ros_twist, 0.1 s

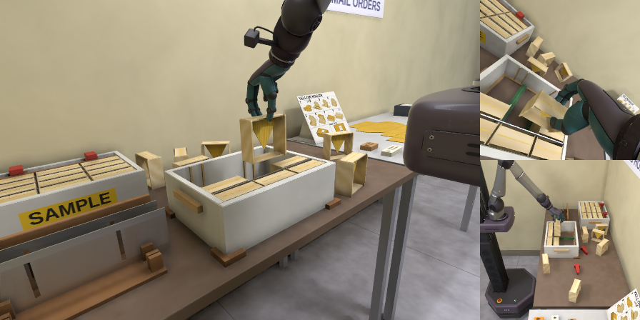R 515 26 1041, 3 -5 -100, 99 -10 3, 35, tips 15 22 124, 23 72 125, 6 71 125, -10 42 56, -22 42 51. Base. Camera 20 496 1145, 75 -59 -31, -63 -78 -5

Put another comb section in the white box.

twist: {linear: {x: -0.017, y: 0.071, z: -0.036}, angular: {x: 0.00, y: 0.00, z: 0.00}}
gripper: {position: 0.020}
thumb: {thumb_x: 0.000, thumb_y: 0.000, thumb_z: 0.000}
index: {index_x: 0.000, index_y: 0.000, index_z: 0.000}
middle: {middle_x: 0.000, middle_y: 0.000, middle_z: 0.000}
ring: {ring_x: 0.000, ring_y: 0.000, ring_z: 0.000}
little: {little_x: 0.000, little_y: 0.000, little_z: 0.000}
cmd_vel: {linear: {x: 0.000, y: 0.000}, angular: {z: 0.00}}
